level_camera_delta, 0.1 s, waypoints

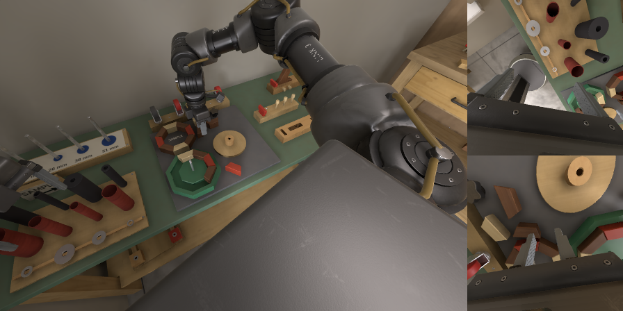R -125 524 502, 0 100 0, 47 0 -88, 36. L -386 355 114, 0 100 0, 23 0 97, 110. Camera 1465, 0 82 58, 100 0 0

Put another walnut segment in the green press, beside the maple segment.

R530513571500501500500 L500500499500501499500
